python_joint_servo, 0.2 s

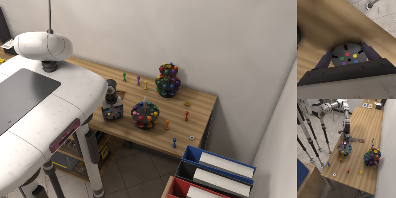R joints -76 90 106 138 -78 -79 69, 547 40 22, 0 0 -100, -74 67 0, 91. Torso joints 688. Base. Camera -402 -706 1256, 65 35 -68, 48 -88 0
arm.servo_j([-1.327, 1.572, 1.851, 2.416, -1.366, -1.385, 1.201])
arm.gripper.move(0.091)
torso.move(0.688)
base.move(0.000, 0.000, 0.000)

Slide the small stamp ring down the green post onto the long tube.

arm.servo_j([-1.286, 1.611, 1.727, 2.439, -1.464, -1.445, 1.031])
arm.gripper.move(0.081)
